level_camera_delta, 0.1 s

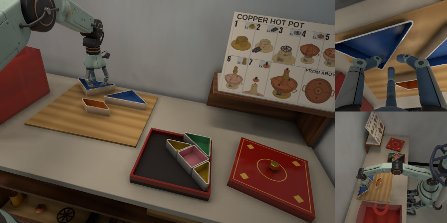R -290 456 870, -1 100 0, 57 0 -82, 29, tips 0 -23 147, 20 11 146, -19 11 147. Base. Camera 528, 6 55 83, 99 -10 0

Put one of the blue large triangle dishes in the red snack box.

R500502500500500500498t500503500i498499500m502499500 B500500500
